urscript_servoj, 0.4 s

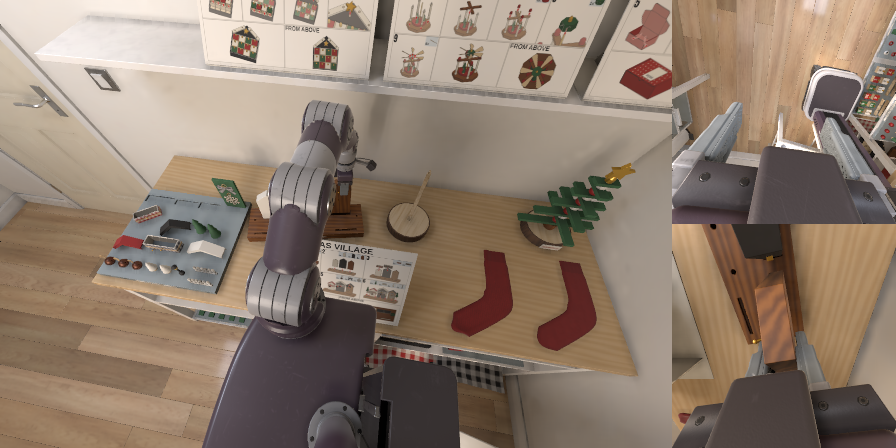R joints 93 57 19 67 0 36 -106, 31 -678 195, 0 -1 -100, 22 -98 1, 28. L joints 48 19 21 107 0 33 -48, 300 453 341, 0 0 -100, 0 -100 0, 94. Torso joints 882. Base. Head -80 59. Camera -48 -68 962, 9 -51 -86, -98 -17 0
servoj([1.6318, 0.9998, 0.3284, 1.1721, 0.0047, 0.6278, -1.8527]) # right
rq_move(179) # right
servoj([0.8358, 0.3350, 0.3744, 1.8606, -0.0003, 0.5728, -0.8356]) # left
rq_move(0) # left
set_torso([0.882])
set_base([0.000, 0.000, 0.0000])
set_head([-1.3960, 1.0288])

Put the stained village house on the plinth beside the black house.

servoj([1.6351, 1.0222, 0.3217, 1.1530, 0.0010, 0.6407, -1.8530]) # right
rq_move(195) # right
